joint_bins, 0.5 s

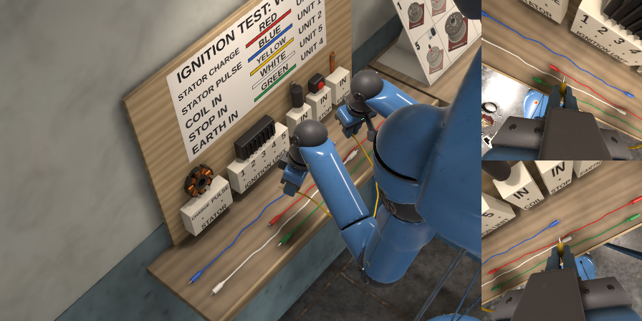R joints -14 4 114 -10 -102 29, 496 -151 989, 30 -10 -95, -32 -95 0, 11. L joints -22 8 109 -10 -104 36, 496 85 988, 27 7 -96, 30 -95 1, 11. Torso joints 780. Base. Camera -299 869 2397, 51 -41 -75, -73 -67 -12

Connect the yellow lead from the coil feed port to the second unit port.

138 159 73 148 157 70 0 140 159 72 144 160 68 1 128 128 128 128
